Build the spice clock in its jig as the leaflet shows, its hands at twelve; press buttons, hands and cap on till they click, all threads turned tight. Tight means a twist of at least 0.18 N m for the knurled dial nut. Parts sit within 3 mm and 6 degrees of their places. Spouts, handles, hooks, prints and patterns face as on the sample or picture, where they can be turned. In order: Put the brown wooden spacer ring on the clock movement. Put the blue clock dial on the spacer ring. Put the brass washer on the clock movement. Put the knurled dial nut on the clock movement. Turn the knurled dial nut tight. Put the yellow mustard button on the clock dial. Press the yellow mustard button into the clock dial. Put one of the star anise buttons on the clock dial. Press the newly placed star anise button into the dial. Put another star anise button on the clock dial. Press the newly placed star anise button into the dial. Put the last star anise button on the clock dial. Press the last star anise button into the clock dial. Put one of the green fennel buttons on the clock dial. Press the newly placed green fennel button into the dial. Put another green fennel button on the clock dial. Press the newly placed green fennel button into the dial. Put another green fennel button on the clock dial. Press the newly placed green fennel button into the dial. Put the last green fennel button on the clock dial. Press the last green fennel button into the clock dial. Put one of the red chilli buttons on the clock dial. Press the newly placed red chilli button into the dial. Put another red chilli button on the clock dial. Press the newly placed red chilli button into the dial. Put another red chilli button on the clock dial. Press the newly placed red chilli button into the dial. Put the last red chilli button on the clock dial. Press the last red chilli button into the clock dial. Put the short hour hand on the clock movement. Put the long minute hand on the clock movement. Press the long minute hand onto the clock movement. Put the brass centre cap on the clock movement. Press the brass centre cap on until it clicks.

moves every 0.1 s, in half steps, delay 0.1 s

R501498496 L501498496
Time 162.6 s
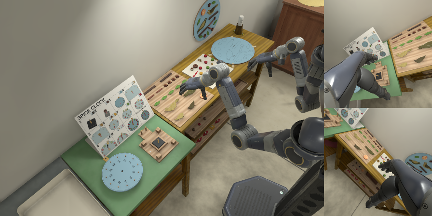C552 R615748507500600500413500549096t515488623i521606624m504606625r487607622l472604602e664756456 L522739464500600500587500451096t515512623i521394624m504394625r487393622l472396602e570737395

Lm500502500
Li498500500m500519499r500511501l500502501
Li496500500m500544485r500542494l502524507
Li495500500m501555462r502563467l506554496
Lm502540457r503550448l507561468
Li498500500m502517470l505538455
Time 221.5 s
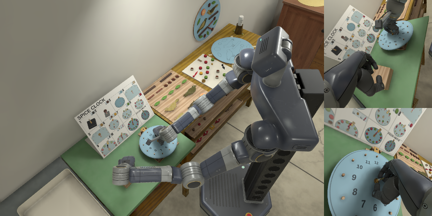C552 R472815444500600499456500590007t517531606i518563608m507544573r490540566l478539559e537776476 L442785384500600500505500400009t517470606i518436608m507456574r490460566l479461560e512756364

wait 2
R501498501
hold
R501494501
R501478501
R501460501
R501452501
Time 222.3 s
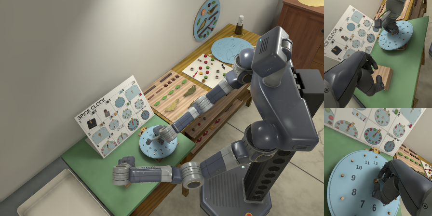C552 R472813444500600500456500590007t517531606i518563608m506544574r490540566l478539559e537775477 L442785384500600500505500400009t517470606i518436608m507456574r490460566l479461560e512756364

R506454505t500496500i499504500
R518468525500496500500t500490500i499509499
R532486551500492500500e524520547
R545500575500486500500e548534566
R556506590501480499500t500499500i500502500 L503498503
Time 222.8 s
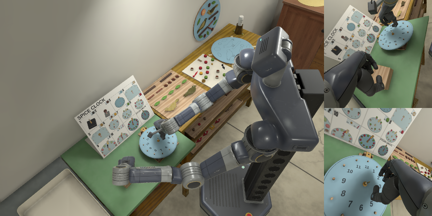C552 R475803450499600499453500588019t517523606i517570607m506544574r490540566l478539559e538776482 L442785384500600500505500400009t517470606i518436608m507456574r490460566l479461560e512756364

R560508594501476499500
R560508594500472500500
R560510594500472500500
R559510593501472499500
R559510593501470499500
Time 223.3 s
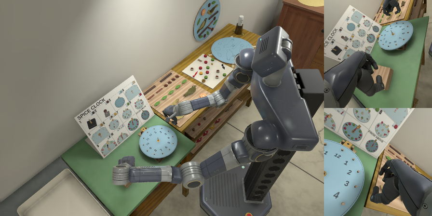C552 R491806475500600499434501575021t517522606i517572607m506544574r490540566l478539559e567789495 L442785384500600500505500400009t517470606i518436608m507456574r490460566l479461560e512756364

R559508593500470500500
R559508593501472501500
R560508594503472500500
R562510595503472500500
R560510597503470500500
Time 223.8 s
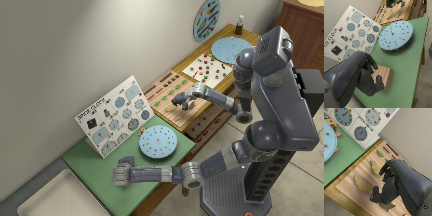C552 R506808500500600499416501554021t517522606i517572607m506544574r490540566l478539559e595792468 L442785384500600500505500400009t517470606i518436608m507456574r490460566l479461560e512756364

R559510595503470500500
R560510594503470500500
R560510594500470500500
R559508593500470500500
R559508593500470500500
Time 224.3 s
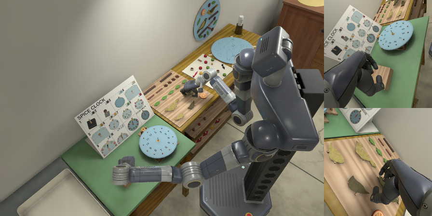C552 R523811526500600500404500529021t517522606i517572607m506544574r490540566l478539559e591792467 L442785384500600500505500400009t517470606i518436608m507456574r490460566l479461560e512756364

R559508593500470500500
R559508593501470499500
R557508591501470499500e498492593
R557508591500474500500e506486593
R557508588500480500500
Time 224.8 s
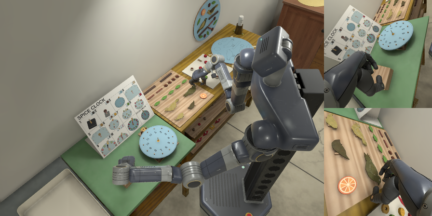C552 R538813552500600500400500501021t517522606i517572607m506544574r490540566l478539559e586792489 L442785384500600500505500400009t517470606i518436608m507456574r490460566l479461560e512756364

R547506570501486499500
R535504551501490499500
R518502525
R506500505
R501498499
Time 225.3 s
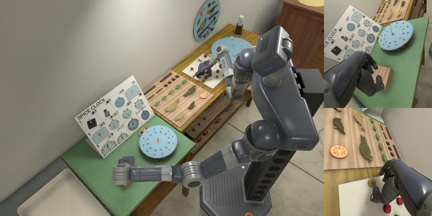C552 R549815569500600500401500489021t517522606i517572607m506544574r490540566l478539559e588788506 L442785385500600500505500400009t517470606i518436608m507456574r490460566l479461560e512756364

hold
hold
hold
hold
R501500496
hold
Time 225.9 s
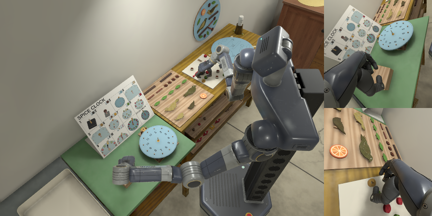C552 R549815569501600500401501489021t517522606i517572607m506544574r490540566l478539559e588788506 L442785384500600500505500400009t517470606i518436608m507456574r490460566l479461560e512756364

hold
hold
R503516500500500503500
R504532498
R503534497
R501528499
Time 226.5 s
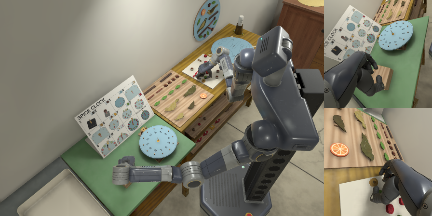C552 R549819569500600500401500489021t517522606i517572607m506544574r490540566l478539559e588789504 L442785384500600500505500400009t517470606i518436608m507456574r490460566l479461560e512756364

R501518499
R501508499
hold
hold
Rt500504500i500496500
Rt500511500i501489501
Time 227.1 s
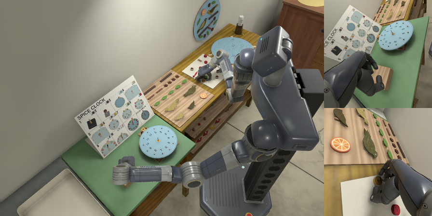C552 R549823569500600500401500489021t517522606i517572607m506544574r490540566l478539559e588789503 L442785384500600500505500400009t517470606i518436608m507456574r490460566l479461560e512756364

Rt500502500i500499500m500500499
Rt500499500i500498500m501500500
Ri500497498
Rt500502499i501493498m500500498r500501498l501501498
Rt501507498i502491497m500500497r500500497
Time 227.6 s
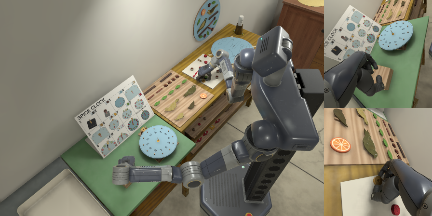C552 R549823569500600500401500489015t517525606i517567608m507544574r490540566l478539559e588789503 L442785384500600500505500400009t517470606i518436608m507456574r490460566l479461560e512756364

Ri501493498m500500497r500500497l501501497
R500496497t501508498i501493498m500500497r500500497
R497478486500496500500i501492497m500500497r500500497l500500498
R490462466500490500500t500508497m500500497r500500497l500500498
R481464438500484500500m500500497r500500497l500500498
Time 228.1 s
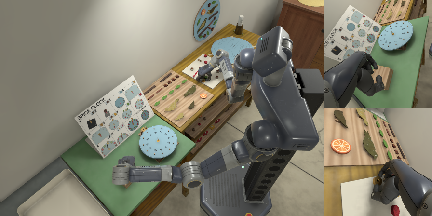C552 R549822568500600500401500488012t518527607i518564608m506544569r490540562l479540556e588789503 L442785384500600500505500400009t517470606i518436608m507456574r490460566l479461560e512756364

R471474416500478500500
R467482406500472500500m500500497r500501497l500501498
R465486408500468500500
R464490409499464501500t500507497m500500497l500501498
R461490412499464501500i502491496m500501498r499501499
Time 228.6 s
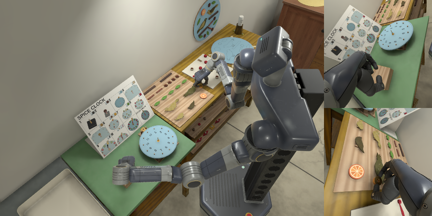C552 R541815546500600501406500466011t517528607i518564608m506544565r490541557l479541552e586792492 L442785384500600500505500400009t517470606i518436608m507456574r490460566l479461560e512756364

R458490415500464500500
R456490415499464499500
R451490417497464500500r500502499l500501499
R447488421499464501500
R445488421500466500500
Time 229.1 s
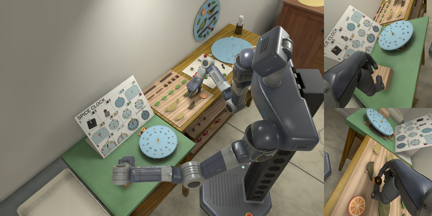C552 R528812523500600500424500436012t517528607i518564608m506545563r490542556l478542551e586793487 L442785384500600500505500400009t517470606i518436608m507456574r490460566l479461560e512756364

R445488421500466500500e494498524
R447490421499464501500
R446490423499464501500
R445488421499466501500
R446488423499466501500
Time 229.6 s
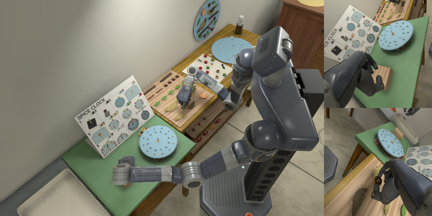C552 R512810501500600500450500413012t517528607i518564608m506545563r490543556l478542551e582792494 L442785384500600500505500400009t517470606i518436608m507456574r490460566l479461560e512756364

R446490423499464501500
R445490421499464501500
R445488421499466501500
R446488423500466503500
R446488423500464503500
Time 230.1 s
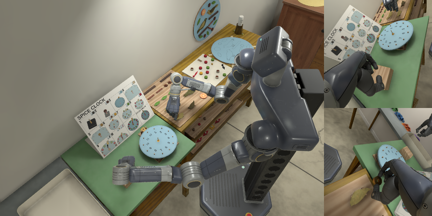C552 R497807479500600500482500402012t517528607i518564608m506545563r490543556l478542551e567786504 L442785384500600500505500400009t517470606i518436608m507456574r490460566l479461560e512756364

R445488421499464501500
R445488421499466501500
R445488424499466501500
R445488421499470501500
R446490423499478501500
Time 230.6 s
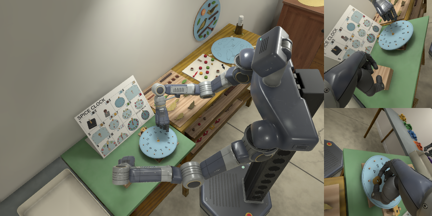C552 R481804458500600500516500401012t517528607i518564608m506545563r490543556l478542551e543775504 L442785384500600500505500400009t517470606i518436608m507456574r490460566l479461560e512756364

R457494438499484501500
R470498456499490501500
R486500479
R498500496
hold
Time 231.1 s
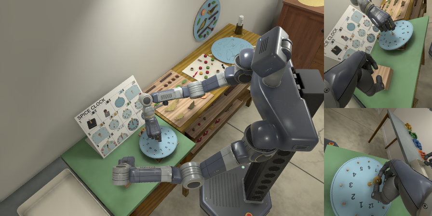C552 R470803442500600500530500404012t517528607i518564608m506545563r490543556l478542551e529765494 L442786384500600500505500400009t517470606i518436608m507456574r490460566l479461560e512756363

hold
hold
hold
R503498503
hold
R503500503
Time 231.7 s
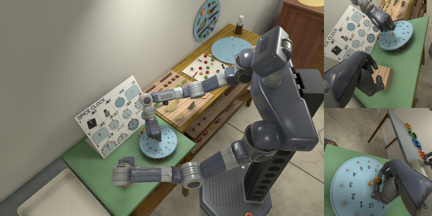C552 R470803443499600500529500404012t517528607i518564608m506545563r490543556l478542551e529765495 L442785384500600500505500400009t517470606i518436608m507456574r490460566l479461560e512756363

hold
hold
hold
R503502500501498499500
R503508500
R503516500e497496503
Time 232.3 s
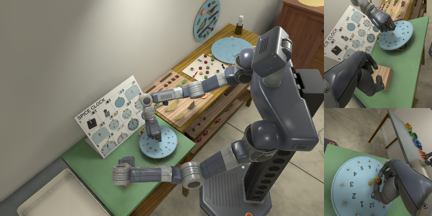C552 R470804443500600500530500405012t517528607i518564608m506545563r490543556l478542551e529765494 L442785384500600500505500400009t517470606i518436608m507456574r490460566l479461560e512756363

R503522500
R501522501
R503520500
R503518500
R501514501
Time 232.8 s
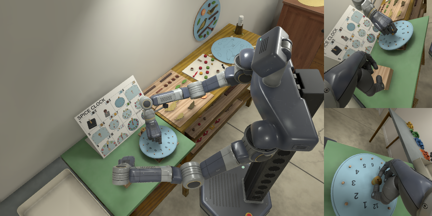C552 R470810443500600500530500405012t517528607i518564608m506545563r490543556l478542551e529765494 L442785384500600500505500400009t517470606i518436608m507456574r490460566l479461560e512756363

R501510501
R503506500
R503504500
hold
hold
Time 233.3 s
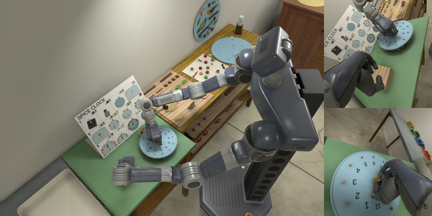C552 R470813443500600500530500405012t517528607i518564608m506545563r490543556l478542551e529766494 L442785384500600500505500400009t517470606i518436608m507456574r490460566l479461560e512756363

Rt501505498i501493497
Rt500502499i500497499
R503500503501508501500t500501500i500499500
R503500503501546501500
R502500504500588500500i500499500
R502500504499606501500
R502500504499608501500
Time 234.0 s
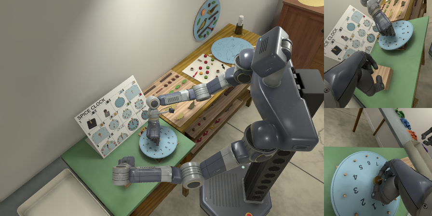C552 R470813443500600501486501401013t517528607i518566609m506545563r490543556l478542551e538773497 L442785384500600500505500400009t517470606i518436608m507456574r490460566l479461560e512756363

R503500503500610500500
R503500503500610500500i501497499
R504500504500606500500
R504500504501604501500
R506500503501606501500i500496499
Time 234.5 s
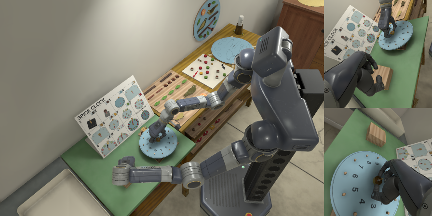C552 R470813444501600500408501460013t517527607i519566608m506545563r490543556l478542551e557787492 L442785384500600500505500400009t517470606i518436608m507456574r490460566l479461560e512756363

R506500503501608501500
R506500503501608501500
R504500501501610501500t501502499i500496499e442474457
R504500501500610500500
R506498500500608500500
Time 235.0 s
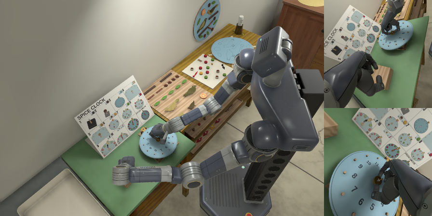C552 R471813444500600500418500557013t517527607i518565608m506545563r490543556l478542551e552785481 L442785384500600500505500400009t517470606i518436608m507456574r490460566l479461560e512756364

R506498500500608500500i500496499
R504498498500608500500t500499499i500500499
R504498498500594500500t499496499i500503499
R503498500501580501500t499495499i500504499
R501498501500570503500t499496500i500504499e471448443
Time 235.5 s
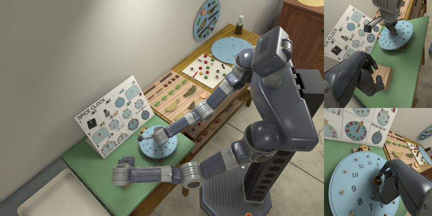C552 R472813444500600500500500600016t517524606i518566608m506545563r490543556l478542551e536772462 L442786384500600500505500400009t517470606i518436608m507456574r490460566l479461560e512756364

R504500501499544501500t500499500i500503500m500499503r500498502l500498502
R504504501500510500500t500501500i499502500m500499507r500499504l500499503
R500504506500460500500m500498507r500498507l501498506
R500502506500416500500t500501500m500500506l500500504
R503500506500396500500m500500504r500500504l500500502
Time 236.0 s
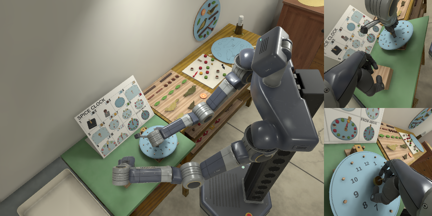C552 R471813444500600500505500600019t517523606i517570607m506543570r490541561l478540555e535768456 L442786384500600500505500400009t517470606i518436608m507456574r490460566l479461560e512756364

R503498506500392500500m500501503r500500502l500500502
R502498504500392500500r500500502
R499500501500392500500m500500501
R499500501500392500500r500500501l501500501
R499498501500392500500r500499501
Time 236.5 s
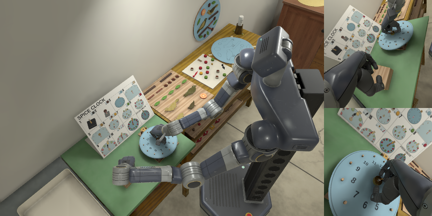C552 R471814444500600500417500556019t517523606i517570607m506543574r490541565l478540558e551785474 L442785384500600500505500400009t517470606i518436608m507456574r490460566l479461560e512756363

R499498501500394500500
R499498501500396500500l500499501
R499498501500396500500
R499500501500396500500
R499500499499394499500
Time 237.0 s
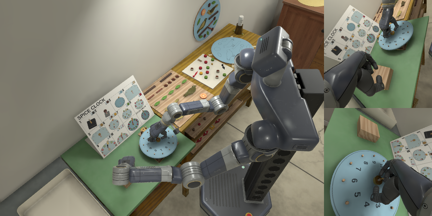C552 R471813444500600501408501460019t517523606i517570607m506543574r490540566l479539559e561789485 L442785384500600500505500400009t517470606i518436608m507456574r490460566l479461560e512756363

R499500499499392499500
R500498500499392499500
R501498499499392499500t500502500i500499500
R503498497499390499500t501505500i501496500
R503496497499392499500
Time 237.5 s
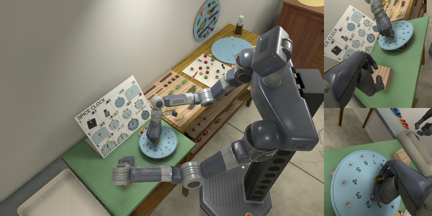C552 R470814443500600501486501401017t517524606i517570607m506543574r490540566l478539559e544779492 L442785384500600500505500400009t517470606i518436608m507456574r490460566l479461560e512756364

R501494499499424499500i500496500
Rt500502500i500499500
R504498501500526500500t499502498i500496498
R504500504501576501500t500510496i502489495m500500497r500500497l501501498
R503500506501602501500t501516492i503484491
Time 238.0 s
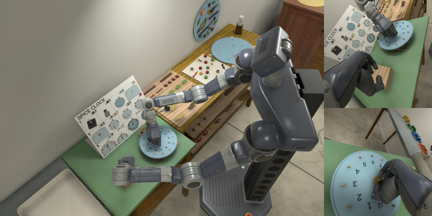C552 R470814443500600501513501401012t517528606i518566607m506543574r490540566l478539559e533770491 L442786384500600500505500400009t517470606i518436608m507456574r490460566l479461560e512756364

R502498504499610501500t502515494i503485493m500500497r500500497l501500497
R502498504499610501500t503516493i503484493m500500497r500500497l500500498
R502498504500610500500t503515494i503485493m500500497r500500497l500500498
R504498504501608501500t502513494i502486493m500500497r500500497l500500498
R504498504501606501500t502512495i502487494m500500497r500500497l500501498
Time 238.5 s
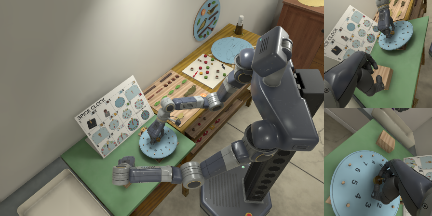C552 R470813444501600500422501437011t517529606i518565607m507543568r490540561l479540555e555786489 L442785384500600500505500400009t517470606i518436608m507456574r490460566l479461560e512756363

R504498504501604501500t501510496i502489495m500500497l500501498
R506498503501604501500t501509496i502490496m500500497r500501498l500501498
R504498501500606503500t500508496i501491496r500501498l500501498e469490471
R504498501499608501500t500507497m500501498
R504498501500608500500i501492497r499501499l500501499
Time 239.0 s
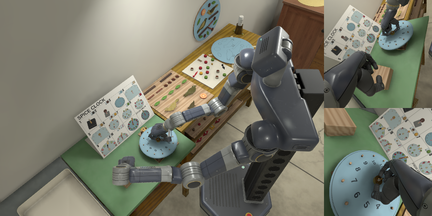C552 R471814444500600500405500531011t518528606i517565607m507544564r490541557l478541552e559788481 L442785384500600500505500400009t517470606i518436608m507456574r490460566l479461560e512756363

R504498501500608500500t500506497m500501499
R504498501500610500500r500502499
R504498501500610500500i501493497
R503498500500608500500t500503499i501496499r500501500
R503498500500608500500t500501500i500499500r500499501
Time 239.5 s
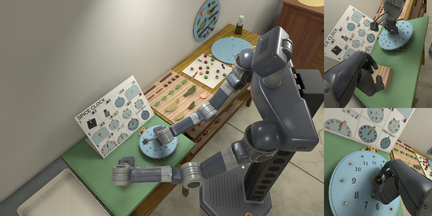C552 R472813444500600500479500598012t517528606i517565608m507545563r490543556l478542551e542777464 L442785384500600500505500400009t517470606i518436608m507456574r490460566l479461560e512756364

R504498501500584500500t500498500i500502500
R504498501500540500500t500497500i499503500
R503500503499486501500t500496499i499504499
R500500506499432501500t500497500
R502500507500400500500m500499504r500499502l500499501
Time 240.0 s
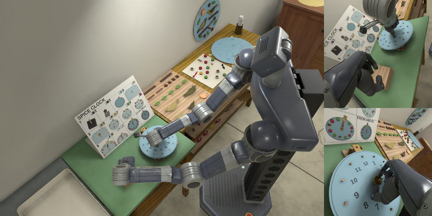C552 R471813443500600500513500599018t517524606i517569608m507545563r490541557l478542551e534767455 L442786384500600500505500400009t517470606i518436608m507456574r490460566l479461560e512756364

R503498506500392500500m500500506r500497503l501498505e554566574
R502500504500392500500m500500506r500499506l500499503
R500500503500390500500m500500506r500500504l501498505
R499498501500390500500m500499505r500500503l500499504
R500498500500392500500r500500502l501499503
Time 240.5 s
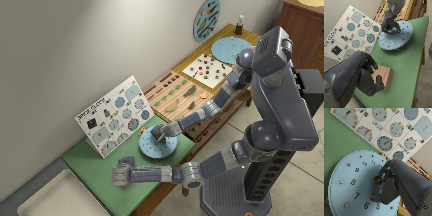C552 R471813444500600500422500562019t517523607i517570607m507544571r490540563l479540557e550784473 L442785384500600500505500400009t517470606i518436608m507456574r490460566l479461560e512756364

R500500500500394500500m500500502r500500502l500500502
R499500501500396500500
R499498501500396500500r500500502
R499498501500396500500r500501501
R497498500499396501500e466482537
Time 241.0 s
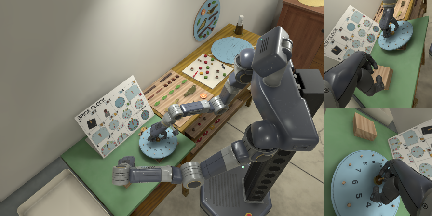C552 R471813444501600501406501467019t517523607i517570607m507544574r490540565l478539559e561789484 L442785384500600500505500400009t517470606i518436608m507456574r490460566l479461560e512756363

R499500499499394499500
R500500500499392499500
R501498499499392499500
R501498499499392499500t500505500i500495501
R503498497500390497500
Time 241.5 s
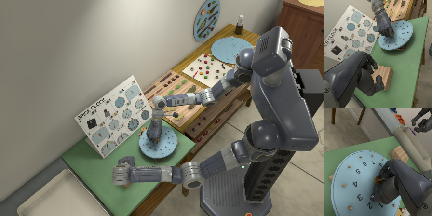C552 R470814443500600501478501403019t517523607i517570607m507544574r490540566l478539559e546781493 L442785384500600500505500400009t517470606i518436608m507456574r490460566l479461560e512756364

R503496497499408499500i500495500
R501494499499452501500t500500499
R503496500500486500500t500507497i501492496m500500498r500500499l500500499
R504496501500498500500t501514494i503485492m500500497r500500497l501500497
Rt501516493i503484491m500500497
